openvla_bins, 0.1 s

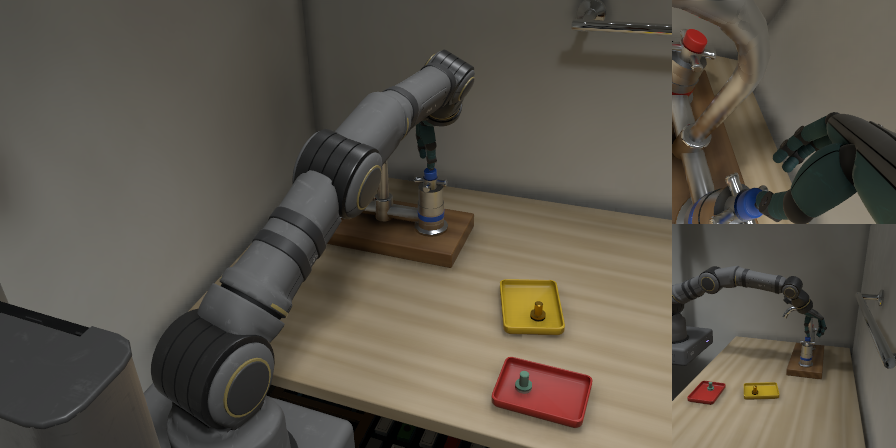R 160 -115 1271, 9 84 54, -8 -54 84, 31, tips 12 18 104, 18 61 105, 4 61 105. Base. Camera 763, -8 -84 -54

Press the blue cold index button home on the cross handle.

128 128 128 128 128 128 99 128 128 128 128 128 128 128 128 128 128 128 128
